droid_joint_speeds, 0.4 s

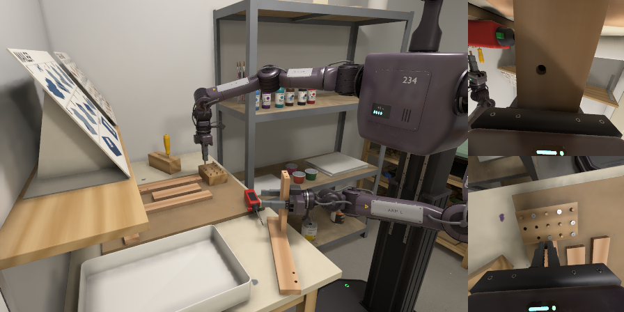R joints 92 54 -123 37 -70 25 -99, 506 -608 125, -1 0 -100, 7 100 0, 6. L joints 15 9 -81 85 48 -5 19, 464 -160 129, 87 -50 0, 50 87 -1, 59. Torso joints 785. Base. Camera 894 485 574, -41 -84 -36, -90 44 -1

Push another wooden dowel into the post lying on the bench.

[0.17, 0.34, 0.45, 1.10, -0.22, -0.65, 1.23, 1.00, 0.00, 0.00, 0.00, 0.00, 0.00, 0.00, 0.00, 0.55, 0.000, 0.000, 0.000, 0.000]
